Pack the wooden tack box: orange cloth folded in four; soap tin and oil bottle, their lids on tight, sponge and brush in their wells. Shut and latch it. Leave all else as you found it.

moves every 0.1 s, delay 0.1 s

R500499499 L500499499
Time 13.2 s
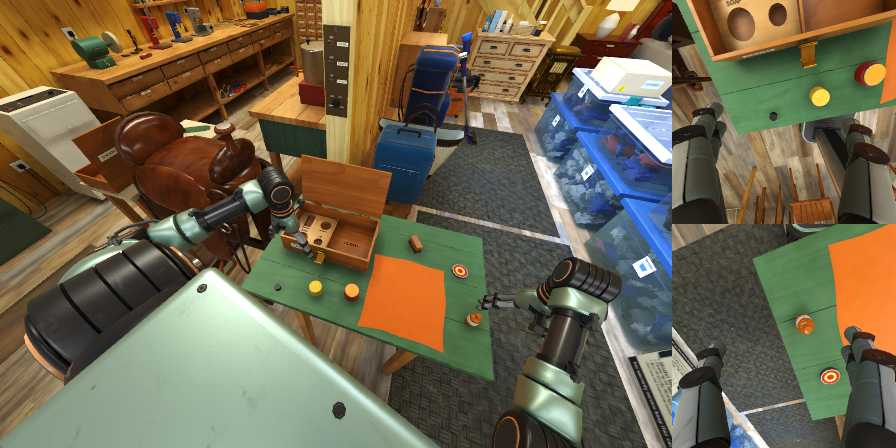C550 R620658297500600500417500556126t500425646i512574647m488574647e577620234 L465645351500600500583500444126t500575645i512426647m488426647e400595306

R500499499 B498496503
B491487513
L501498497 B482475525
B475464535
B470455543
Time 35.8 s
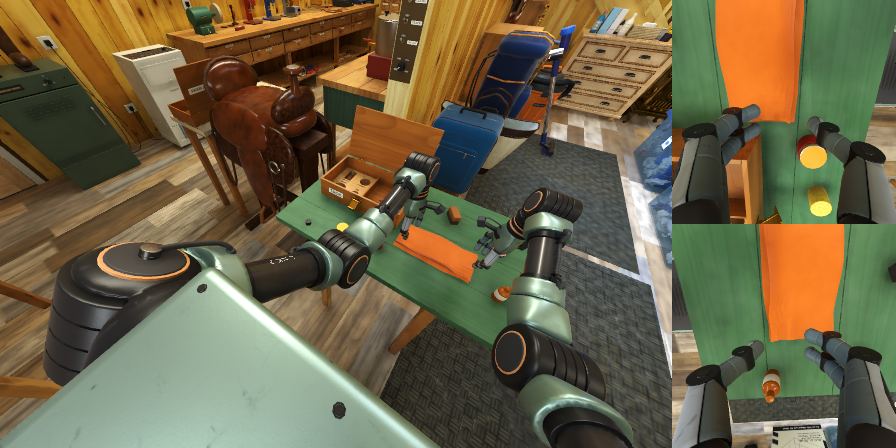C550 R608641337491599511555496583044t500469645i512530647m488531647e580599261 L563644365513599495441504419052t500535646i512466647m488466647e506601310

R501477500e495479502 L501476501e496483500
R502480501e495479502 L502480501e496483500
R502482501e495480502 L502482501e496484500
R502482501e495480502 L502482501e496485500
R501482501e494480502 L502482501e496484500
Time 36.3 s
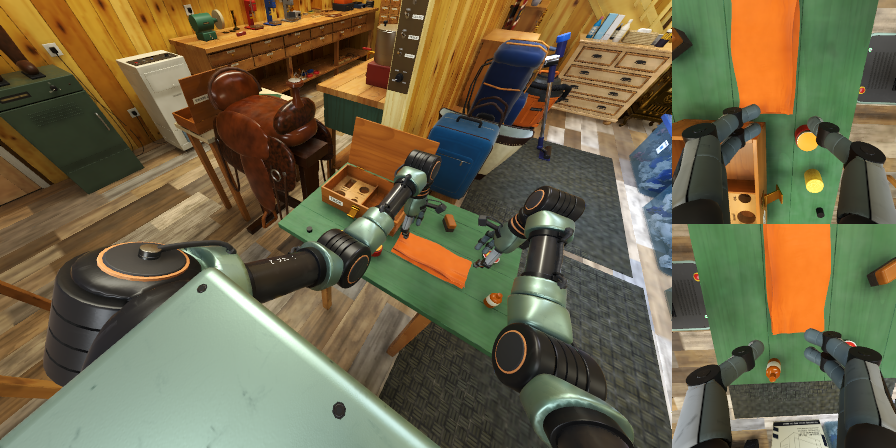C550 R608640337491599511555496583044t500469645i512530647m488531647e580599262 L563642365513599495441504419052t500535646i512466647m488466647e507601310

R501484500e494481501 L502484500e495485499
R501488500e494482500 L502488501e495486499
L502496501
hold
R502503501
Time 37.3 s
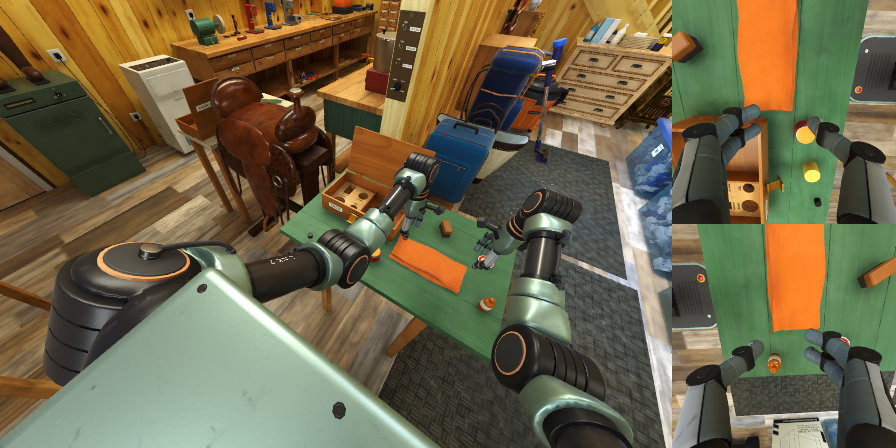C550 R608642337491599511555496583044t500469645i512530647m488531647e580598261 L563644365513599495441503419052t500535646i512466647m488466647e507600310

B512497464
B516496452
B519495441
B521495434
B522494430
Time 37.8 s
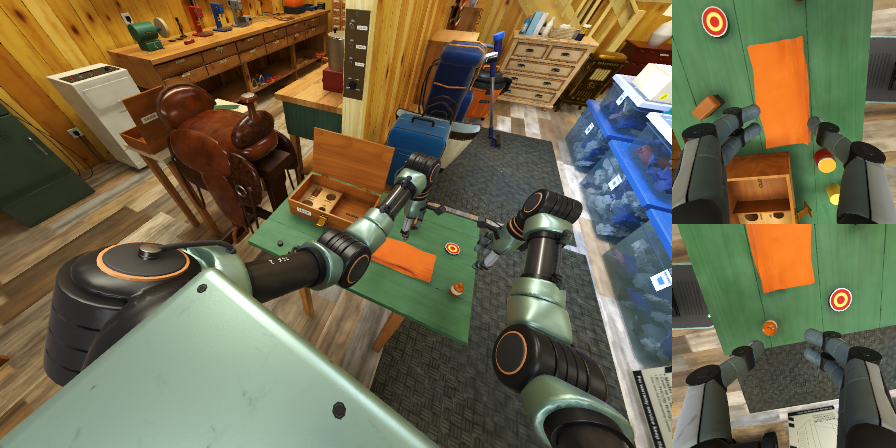C550 R608642337491599511555496583044t500469645i512530647m488531647e578598262 L564644365513599495441503419052t500535646i512466647m488466647e504600309

B523494427
L501501500 B522494429
B520495435
B517496445
B513497459
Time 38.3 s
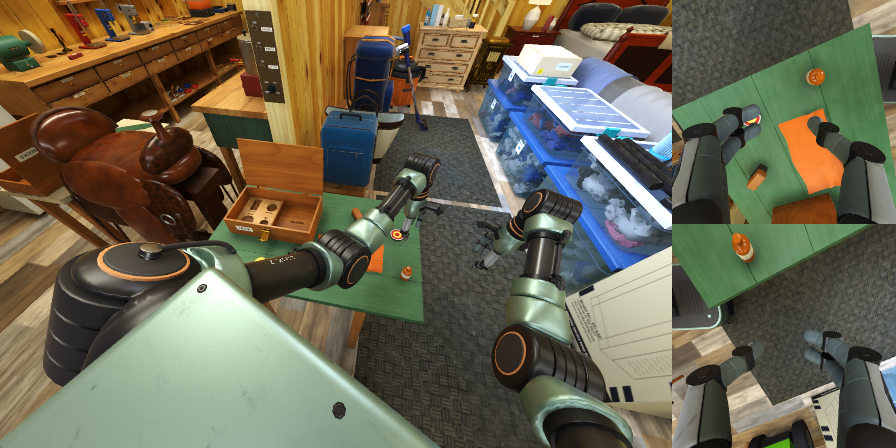C550 R608642337490599511555496583044t500469645i512530647m488531647e580598261 L563644365513599495441503419052t500535646i512466647m488466647e506600309

B510498471
B505499486
hold
hold
hold
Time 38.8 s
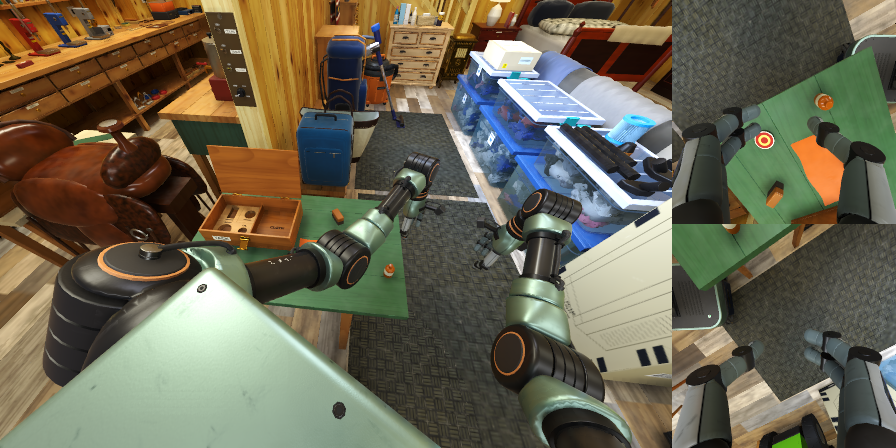C550 R608642337490599511555496583044t500469645i512530647m488531647e580598261 L563644365513599495441503419052t500535646i512466647m488466647e506600309

hold
hold
L494506501501504501500
L482510502502509501500
L468515503503514502500
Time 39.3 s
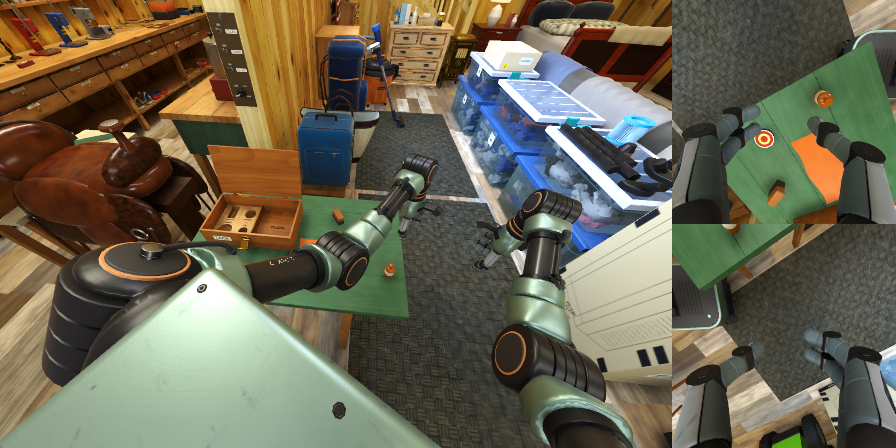C550 R608642337491599511555496583044t500469645i512530647m488531647e580598261 L560645365512599495438504422052t500535646i512466647m488466647e505601309

L459519503503519503500
L453522503504522503500
L450523504504524503500
L449524504504525504500
L449524504505525504500
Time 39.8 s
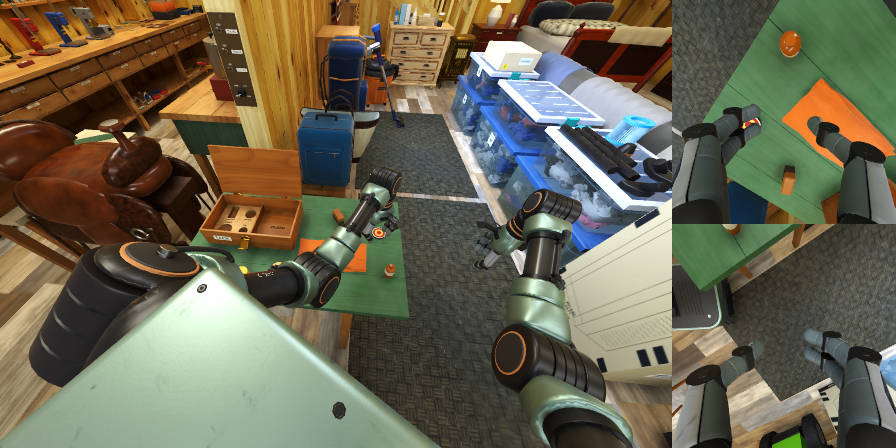C550 R608642337491599511555496583044t500469645i512530647m488531647e580598261 L536656367507600499413505452052t500535646i512466647m488466647e492614305

L449524503505524504500
L449524503504524504500
L453522503504522503500
L456520503504521503500
L467516503503516503500
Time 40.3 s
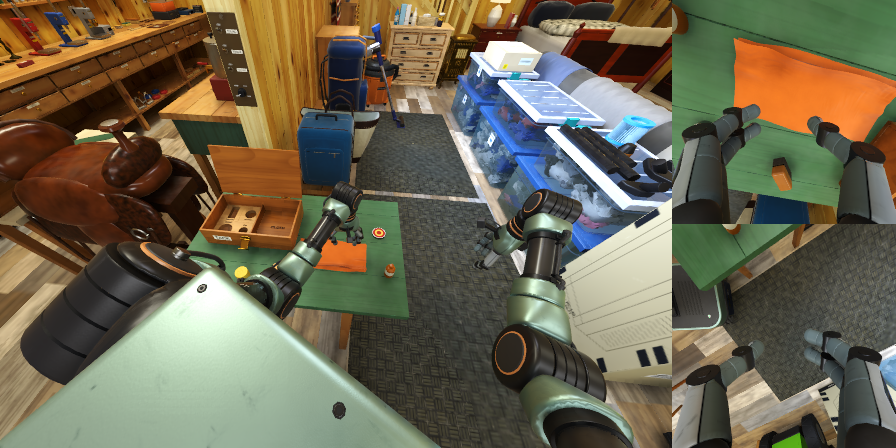C550 R608642337491599511555496583044t500469645i512530647m488531647e580598261 L508668369502600506400502494052t500535646i512466647m488466647e469624300

L479511502502510502500
R502502501 L491506501501505501500
hold
hold
hold
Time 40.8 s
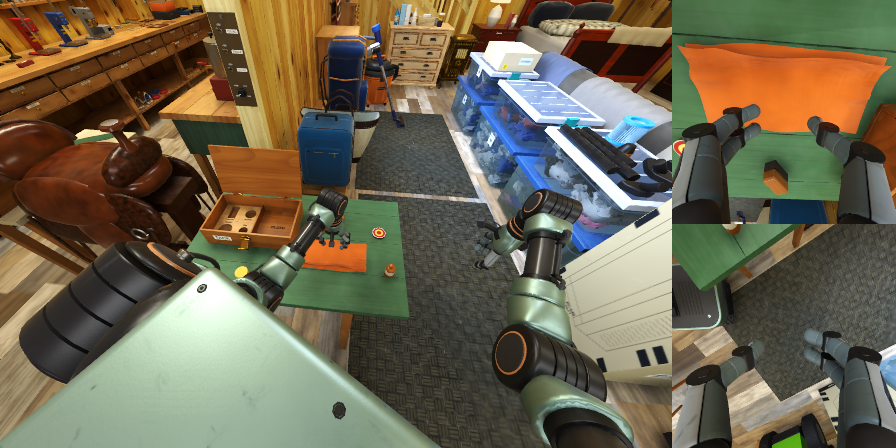C550 R608642337491599511555496583044t500469645i512530647m488531647e581598261 L499671369500600509400500508052t500535646i512466647m488466647e459626299

hold
hold
hold
L502501500
L502501499
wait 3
L501509500498500500500
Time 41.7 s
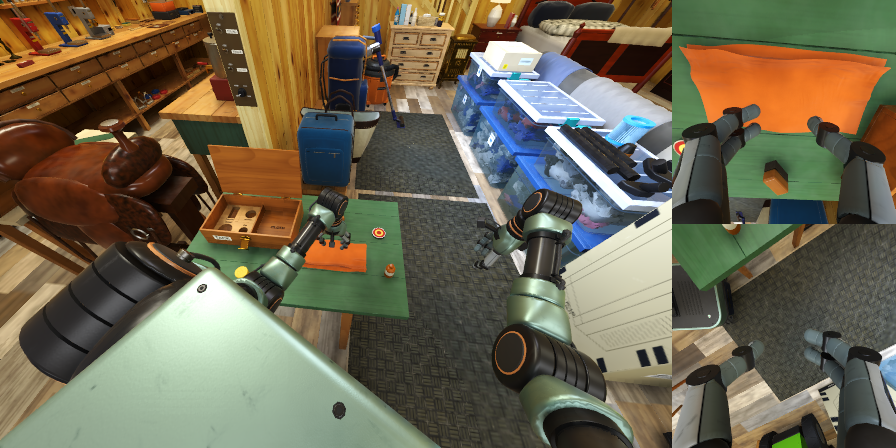C550 R608642337491599511555496583044t500469645i512530647m488531647e581598261 L499671369500600509400500508052t500535646i512466647m488466647e459626298

L501517499496501500500
L501523499495501500500
L501525499495501500500
L501522499496501500500
L501516499498500500500
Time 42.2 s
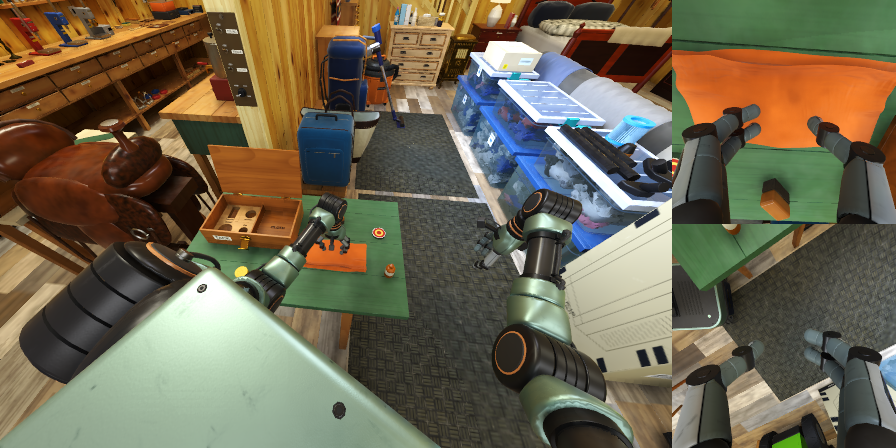C550 R608642337491599511555496583044t500469645i512530647m488531647e581598261 L499679368501600503400500509052t500535646i512466647m488466647e460626300

L501511500499500500500
L501509500
hold
L501504500
hold
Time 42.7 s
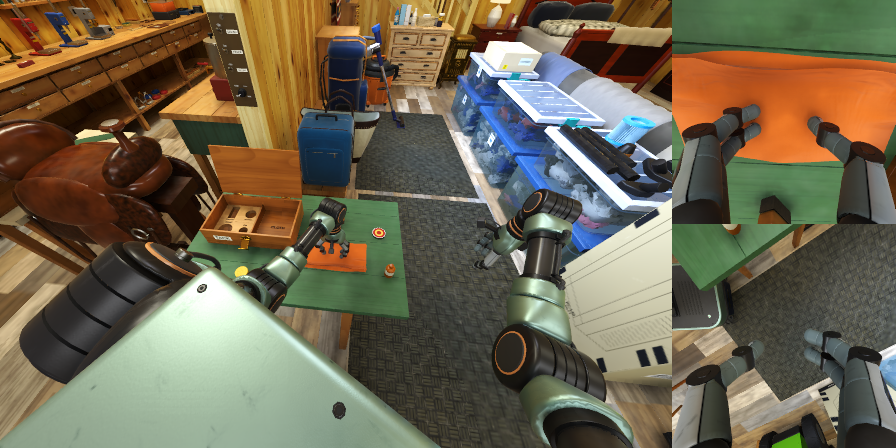C550 R608642337491599511555496583044t500469645i512530647m488531647e581598262 L499685368501600500400501510052t500535645i512466647m488466647e461625300

hold
Lt500495500i500505500m500505500
hold
Li500505500
Lt500495500i500505500m500505500
L500504500t500495500i500505500m500505500
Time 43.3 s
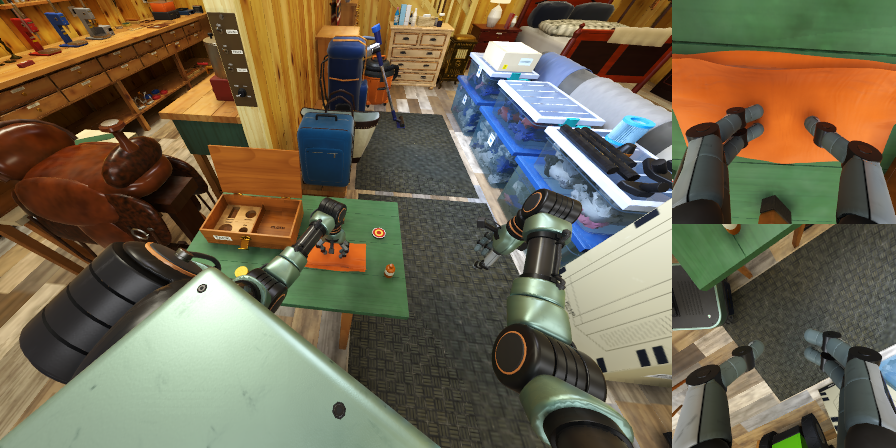C550 R608642337491599511555496583044t500469645i512530647m488531647e580598262 L499685368501600500400501510044t500531646i512470647m488470647e461625300

Lt500495500i500505500m500505500
Lt500495500i500505500m500505500
Lt500495500i500505500m500505500
Lt500495500i500505500m500505500
Lt500495500i500505500m500505500
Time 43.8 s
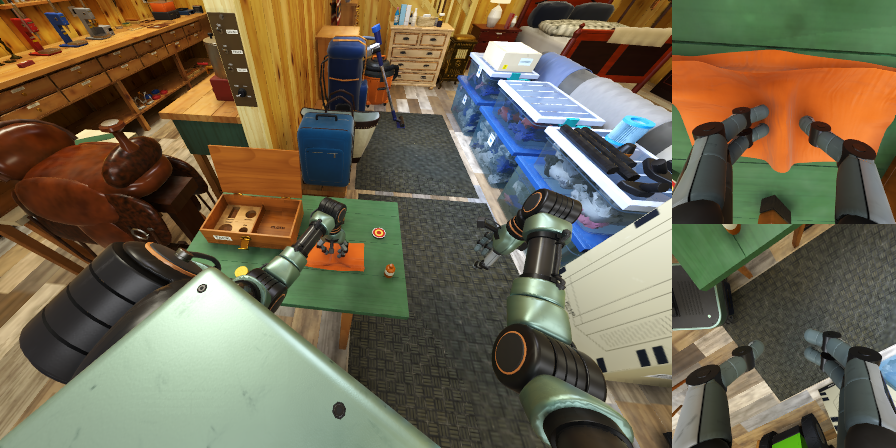C550 R608642337491599511555496583044t500469645i512530647m488531647e581598262 L499685368501600500400501510033t500526645i512475646m488476646e461625301

Lt500495500i500505500m500505500
Lt500495500i500504500m500505500
Lt500495500i500504500m500505500
Lt500495500i500504500m500505500
Lt500495500i500504500m500505500
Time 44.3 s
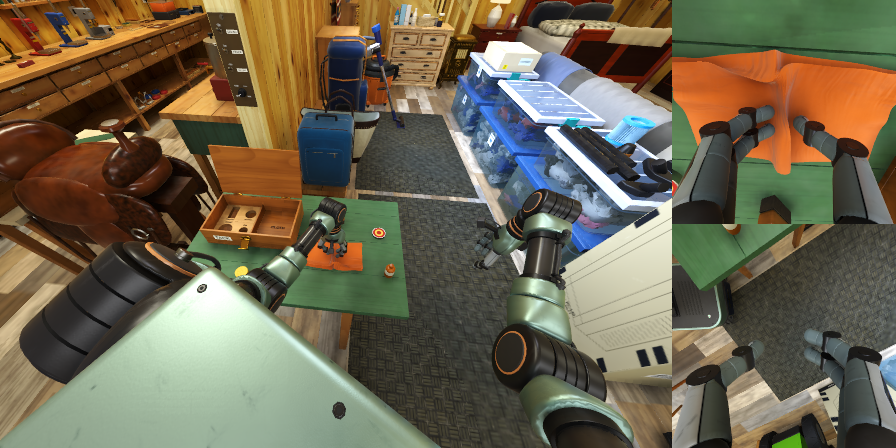C550 R608642337491599511555496583044t500469645i512530647m488531647e581598262 L499685368501600500400501510019t500518645i512482646m488483646e461625301

Lt500496500i500504500m500505500
Lt500496500i500504500m500505500
Lt500495500i500504500m500505500
Li500504500m500505500
Lt500495500i500504500m500505500
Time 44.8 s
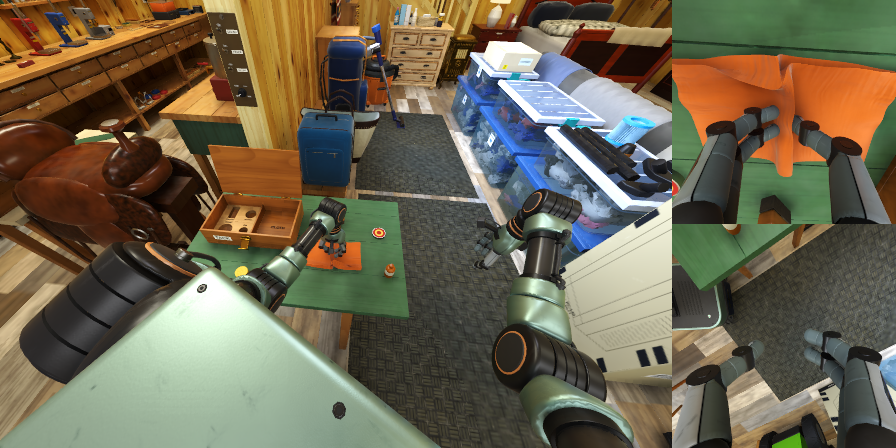C550 R608642337491599511555496583044t500469645i512530647m488531647e581598262 L499685369501600500400501510009t500514645i512487646m488488647e461625300

Lt500501500i500504500m500506500
Li500505500
Li500505500m500502499
Li500506500
Li500506499
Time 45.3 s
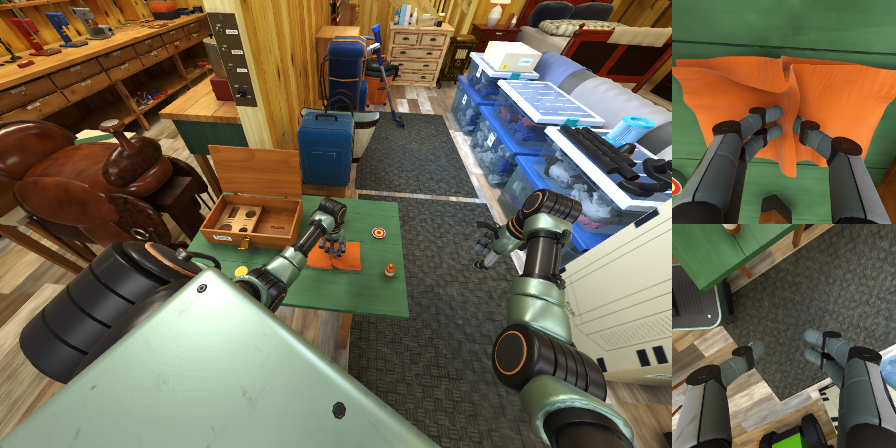C550 R608642337491599511555496583044t500469645i512530647m488531647e580598262 L499685369501600500401501510006t500514646i512491647m488492647e460625301

Li500504500
Lt500489496i500507497m500508497
Lt500480491i500514493m500515493
Lt500473485i500520489m500521490
hold
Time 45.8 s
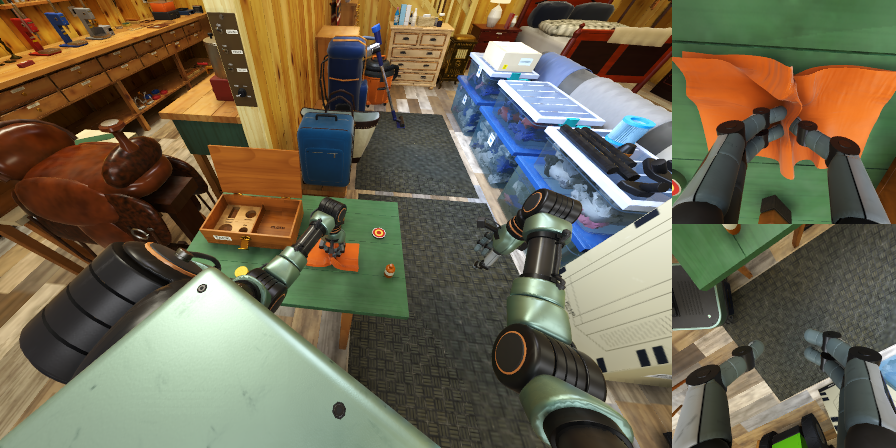C550 R608642337491599511555496583044t500469645i512530647m488531647e580598262 L499685368501600500400501510000t500511645i512496646m488494646e461625301

Lt500477487
Li500517491
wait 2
L501495500
L500486500501500500500
L499478502502500500500
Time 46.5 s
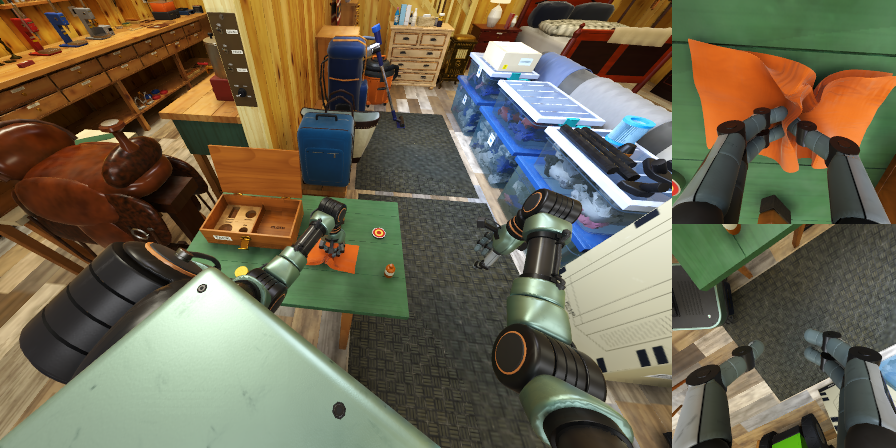C550 R608642337491599511555496583044t500469645i512530647m488531647e581598262 L499684368501600500400501510000t500510644i512496645m488496645e460625300

L498472503502500500500
L494467508501500498500
L490466513499500496500
L487466517497500494500
L485467519497501494500
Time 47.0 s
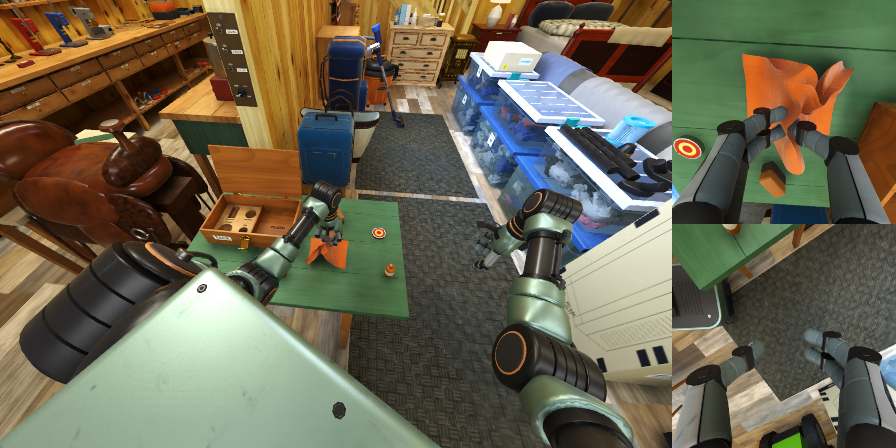C550 R608642337491599511555496583044t500469645i512530647m488531647e580598262 L496668372504600502401504510000t500510644i512496645m488496645e454623305

L483470522498501496500
L481474524499500497500
L479477526499500498500
L478481527499500499500
L478482527500500499500
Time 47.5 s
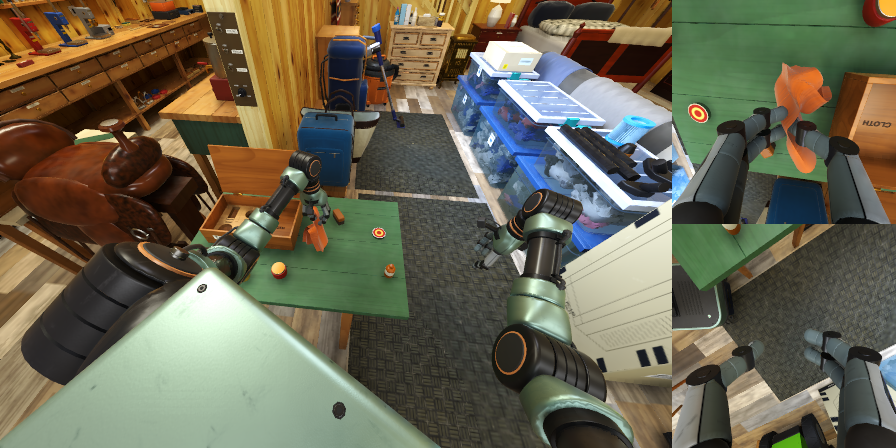C550 R608642337491599511555496583044t500469645i512530647m488531647e581598261 L485652383512599498401512510000t500510644i512496645m488496645e443613317

L479483527
L484487521
L489491515500500500500
L495496508
hold
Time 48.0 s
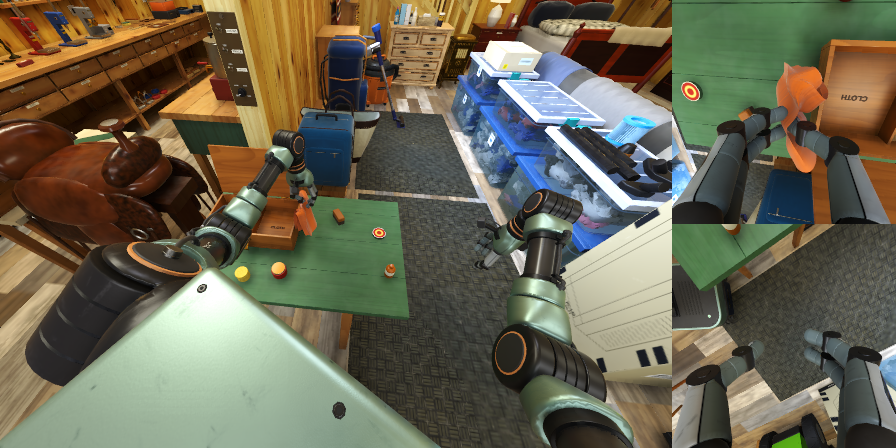C550 R608642337491599511555496583044t500469645i512530647m488531647e581598261 L475643395514599498402514510000t500510644i512496645m488496645e440604325

hold
hold
hold
hold
hold
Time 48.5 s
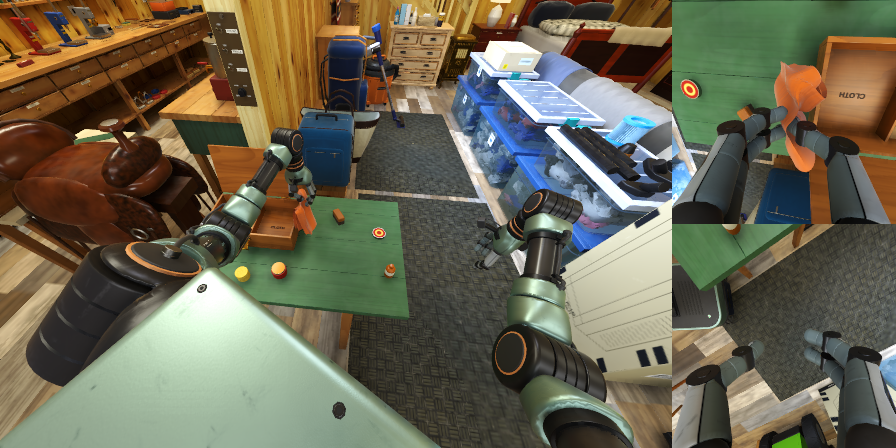C550 R608642337491599511555496583044t500469645i512530647m488531647e581598261 L474643396514599498401514510000t500510644i512496645m488496645e440604326

hold
hold
hold
hold
hold
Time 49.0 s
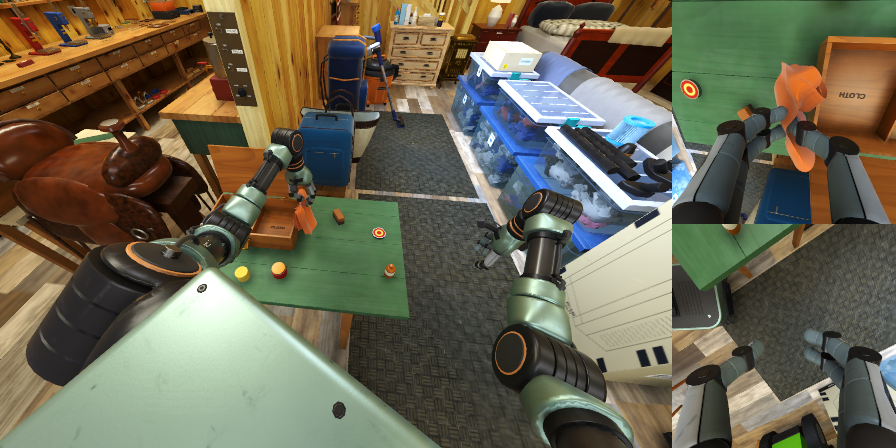C550 R608642337491599511555496583044t500469645i512530647m488531647e581598261 L474643396513599498401514510000t500510644i512496645m488496645e440604326

L494506501500500499500
L486512502500500498500
L480516502
L477518502500500498500
L477520502500500498500
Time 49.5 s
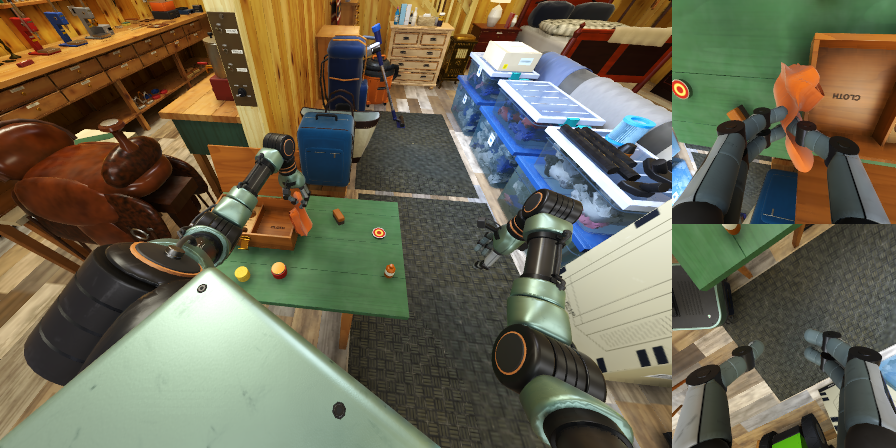C550 R608642337491599511555496583044t500469645i512530647m488531647e581598261 L467648396516599498402516510000t500510644i512496645m488496645e435603324

L478520503500500498500
L479521503499500497500
L481521502499500497500
L481521502500500498500
L481521502500500498500
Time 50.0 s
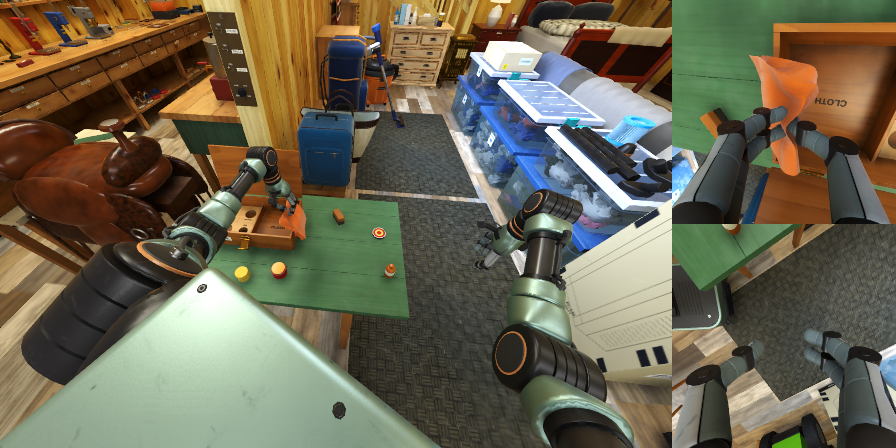C550 R609642337491599511555496583044t500469645i512530647m488531647e581598261 L456657397521598497403521510000t500510644i512496645m488496645e427601322

L481520503
L481519503
L482518502
L483517501501500502500
L483515502501500503500
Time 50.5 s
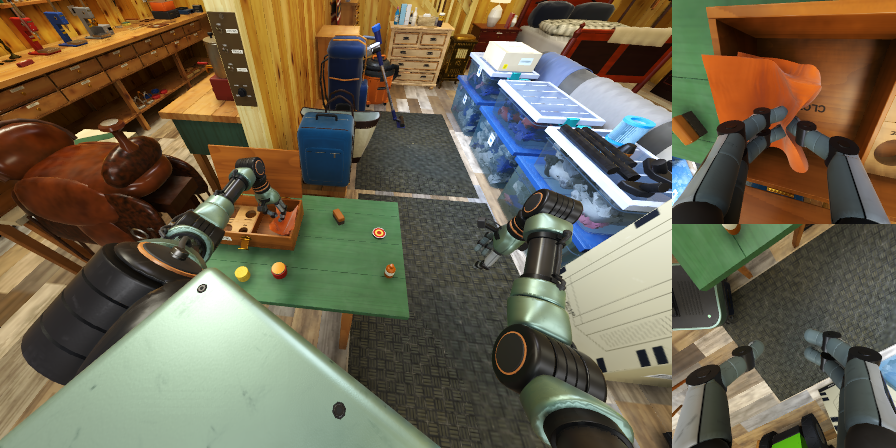C550 R609642337491599511555496583044t500469645i512530647m488531647e581598261 L444669399523597497403523510000t500510644i512496645m488497645e426601322

L483514502500500504500
L485513502500500506500
L487512501501500508500
L490510501501500509500
L493508500501500509500
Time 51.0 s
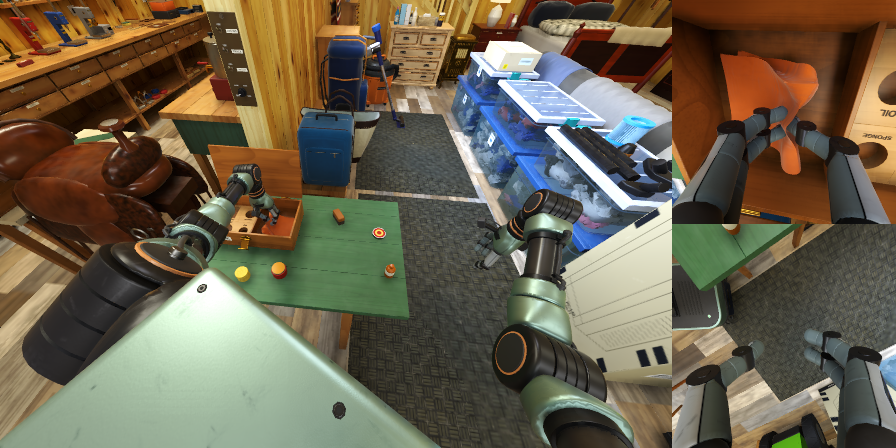C550 R609642337491599511555496583044t500469645i512530647m488531647e581598261 L435676400512599498401512510000t500510644i512496645m488497645e428601323

L497505500501500506500
L500502499
hold
hold
hold
hold
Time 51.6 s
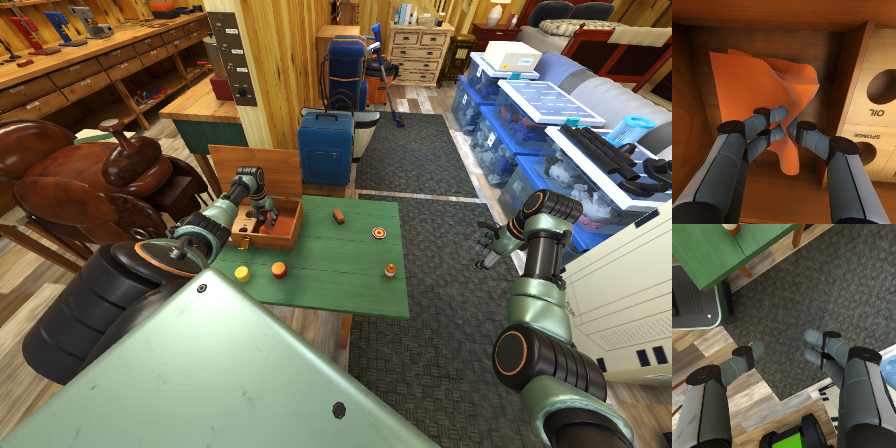C550 R609642337491599511555496583044t500469645i512530647m488531647e581598261 L433678400505600499401505510000t500510644i512496645m488496645e429602323

L501500499
hold
L501500499
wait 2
L502499499t500482490i500512493m500512493
L501497499t500503498i500492500m500491500
L499494500500500499500t500528502i500467502m500467502
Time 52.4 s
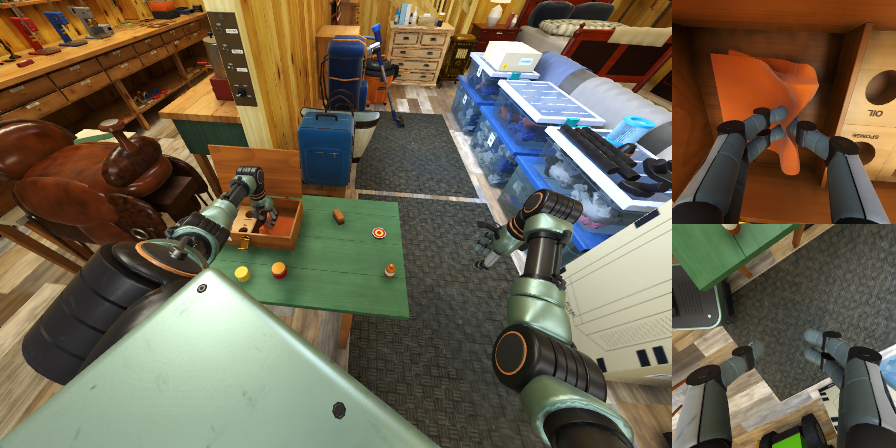C550 R609642337491599511555496583044t500469645i512530647m488531647e581598261 L433678400505600499401505510000t500510644i512496645m488496645e428602323

L498491500500500498500t500537502i500460502m500460502
L496488500499500497500t500533502m500466501
L494483501499500496500i500482499
L498474500499500495500t500506499
L505466499499500495500
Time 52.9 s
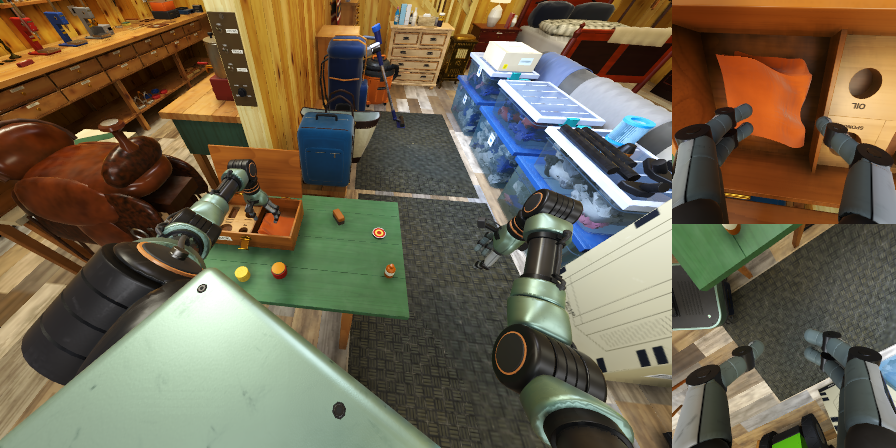C550 R609642337491599511555496583044t500469645i512530647m488531647e581598261 L430670400511599498401511510073t500546646i512456647m488456647e424599323

L518463498500500496500m500499500
L532468497500499499500
L544482497500497503500
L550498498500496505500
L543504499500497505500
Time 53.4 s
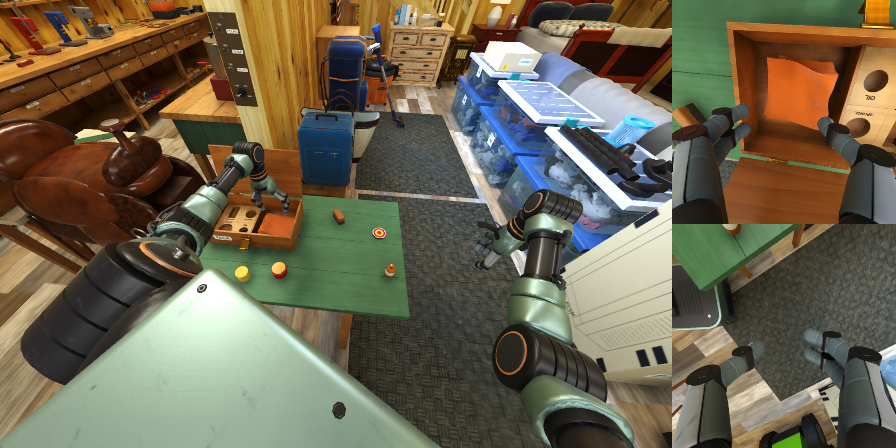C550 R609642337491599511555496583044t500469645i512530647m488531647e581598261 L445655399512599499401512507075t500547645i512455647m488455647e421597322

L529504499
L514503499500499502500
hold
hold
hold
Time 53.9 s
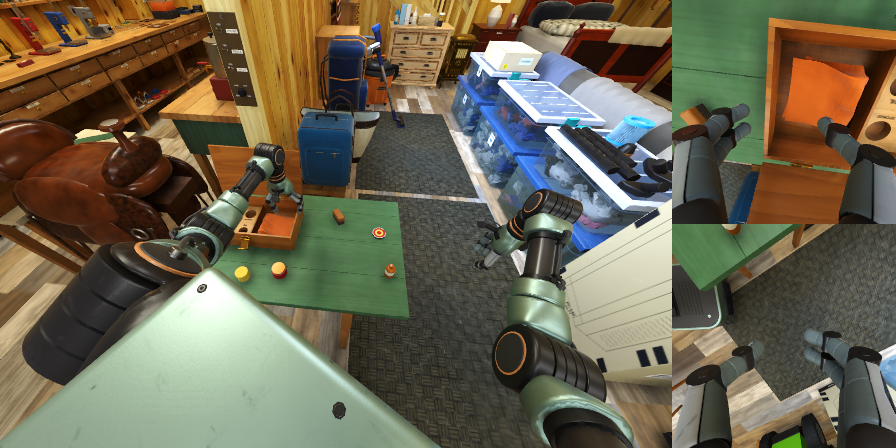C550 R608642337491599511555496583044t500469645i512530647m488531647e581598261 L455656398507600500400508505075t500547645i512455647m488454647e430603323

hold
hold
L502501501
hold
hold
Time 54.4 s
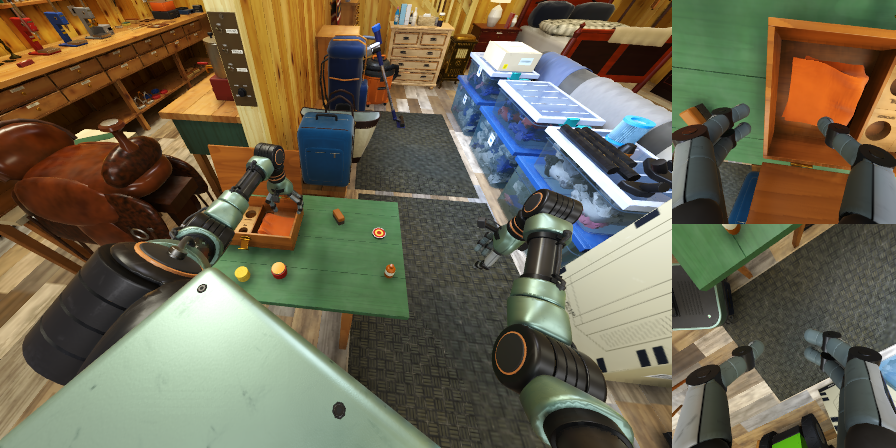C550 R609642337491599511555496583044t500469645i512530647m488531647e581598261 L455656399508600500400508505075t500547645i512455647m488454647e431603323

B501499499
B507495490
B518486473
B530476456
B539469444
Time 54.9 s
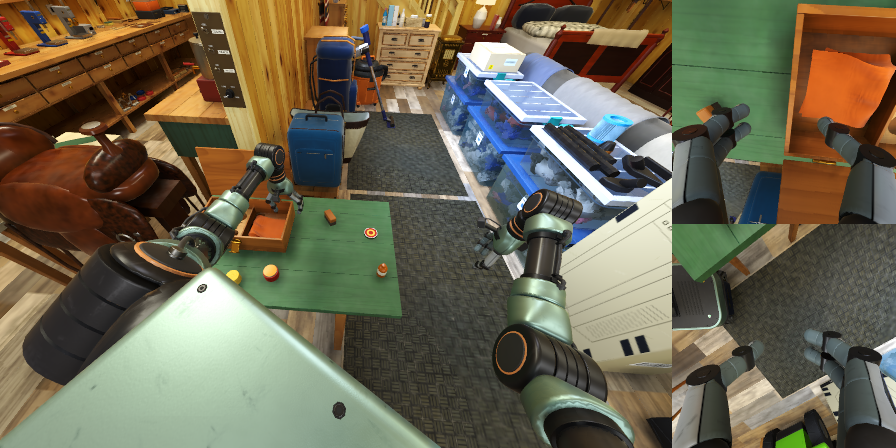C550 R610641337492599511555496583044t500469645i512530647m488531647e582598263 L457656399509600500400509505075t500547645i512455647m488454647e431603322

L509501502 B542467441
B539469444
B532473451
B521481467
L496508508499500499500 B509493486
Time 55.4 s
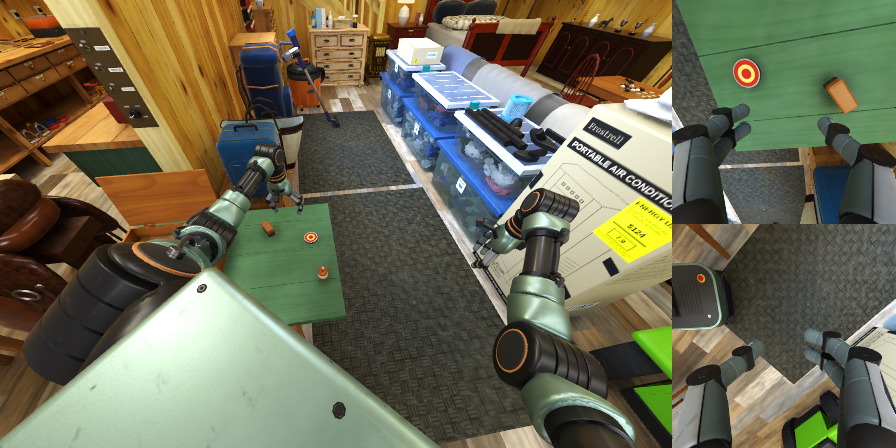C549 R607642340490599511555496583044t500469645i512530647m488531647e576598268 L453655402507600500400507505075t500547645i512455647m488454647e426603328

hold
hold
hold
hold
L506501504
